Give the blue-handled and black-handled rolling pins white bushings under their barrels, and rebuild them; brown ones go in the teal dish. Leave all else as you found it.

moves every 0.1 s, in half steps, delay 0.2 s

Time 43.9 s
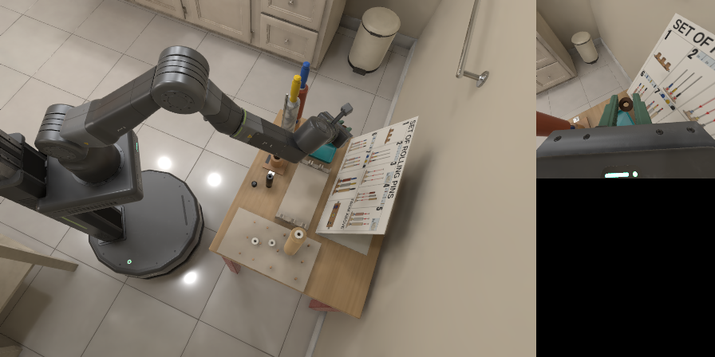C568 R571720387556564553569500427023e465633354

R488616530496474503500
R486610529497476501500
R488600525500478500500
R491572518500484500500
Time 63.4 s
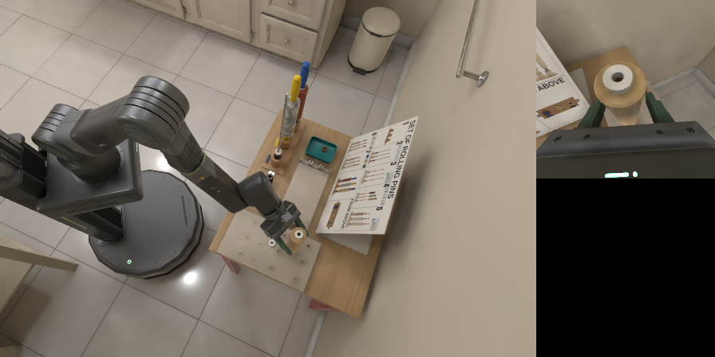C568 R532737295554567449431500427047e453621331

R497498501501500498490
R497498501500500500490
hold
hold
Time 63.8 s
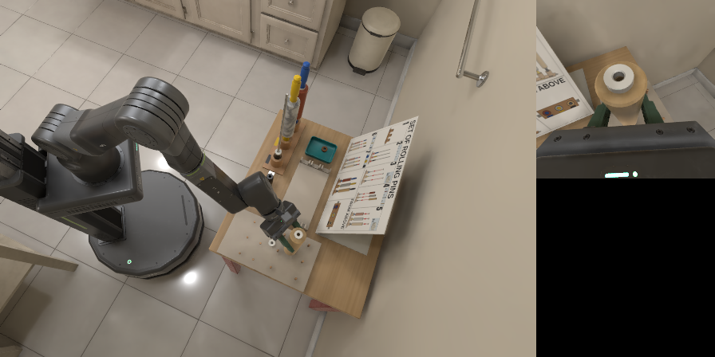C568 R532737295554567449431500427046e453621331

hold
hold
R497482501
R496464503
R496446507
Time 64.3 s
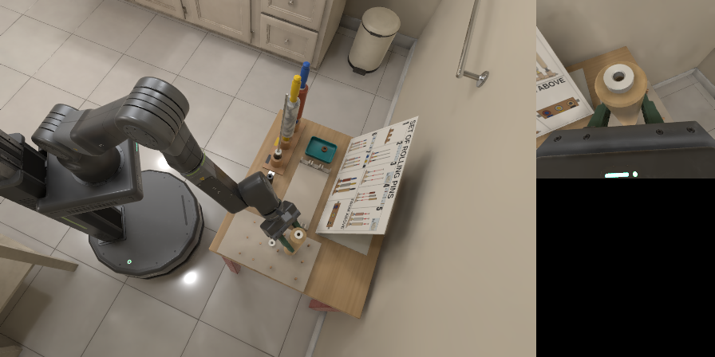C568 R532737295554567449431500427046e452620331

R497434514500498500500
R494424530500494500500
R490418548498494499500
R487412563498494499500
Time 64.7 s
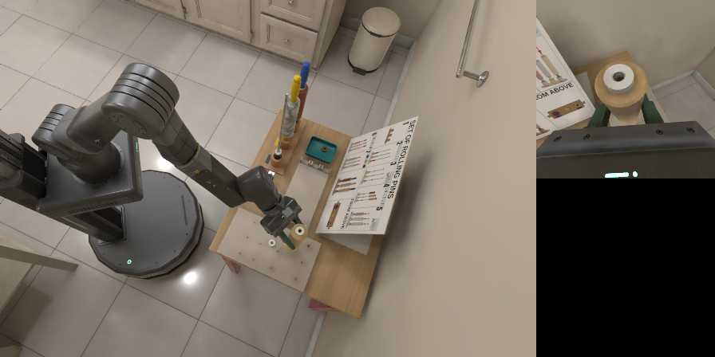C568 R532726297554567450432500426046e446611336

R487410567500494500500
R488408565501492498500
R488410565501492498500
R488410565500494500500
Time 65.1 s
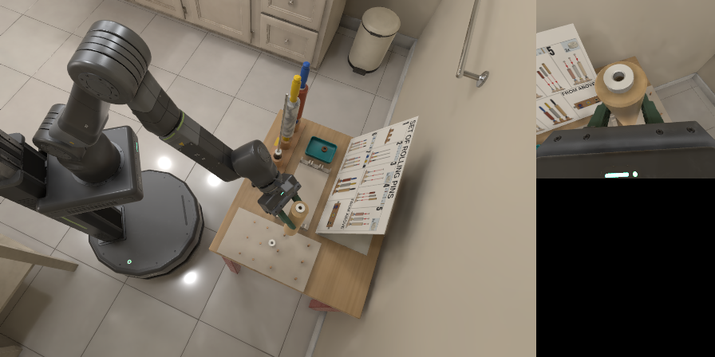C568 R530707310557567453436500423046e434599347

R487410567498494499500
R490410566498492499500
R490410566500492500500
R490410566500492500500
